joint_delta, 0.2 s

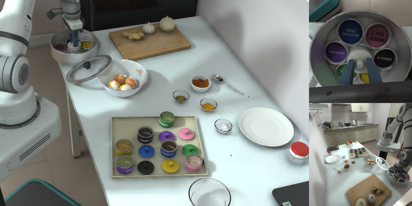R joints -23 42 105 0 33 50, 548 204 53, 0 0 -100, 45 89 0, 25. Torso joints 485. Base. Camera -519 -874 1086, 63 39 -67, 57 -82 7

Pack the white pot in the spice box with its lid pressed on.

R500478502500519500501 B500500500
